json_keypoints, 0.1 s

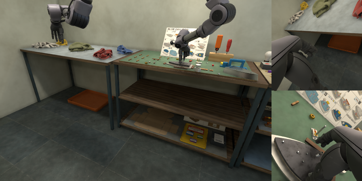R 186 -403 837, -4 -3 -100, 59 -81 0, 96, tips 15 -12 123, 26 105 125, 5 106 126, -11 40 66, -27 38 59. L 592 425 985, 0 0 -100, -100 0 0, 96, tips 15 12 123, 26 -105 124, 5 -106 125, -16 -106 122, -40 -102 103. Base. Camera -704 487 1141, 80 -42 -43, -47 -88 1
{"right": {"points": [191.0, -400.0, 956.5, 152.2, -356.0, 836.8, 220.2, -450.0, 836.4], "thumb": [14.7, -11.7, 123.0], "index": [25.8, 104.6, 124.7], "middle": [5.0, 106.4, 125.5], "ring": [-11.3, 40.3, 66.0], "little": [-27.1, 37.9, 59.1]}, "left": {"points": [592.4, 424.9, 1104.6, 534.4, 424.9, 984.6, 650.4, 424.9, 984.7], "thumb": [15.0, 12.0, 123.1], "index": [25.9, -105.4, 124.4], "middle": [5.0, -106.2, 125.3], "ring": [-16.1, -106.3, 121.7], "little": [-39.7, -102.0, 103.2]}, "base": [0.0, 0.0, 0.000]}

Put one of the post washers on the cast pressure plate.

{"right": {"points": [191.1, -399.9, 978.5, 152.2, -356.0, 858.8, 220.2, -450.0, 858.4], "thumb": [14.8, -11.6, 123.8], "index": [26.0, 105.0, 125.1], "middle": [5.0, 105.9, 125.5], "ring": [-11.5, 40.5, 65.7], "little": [-27.4, 37.8, 59.2]}, "left": {"points": [592.2, 424.8, 1104.7, 534.2, 424.8, 984.7, 650.2, 424.8, 984.7]}, "base": [0.2, 0.1, 0.000]}
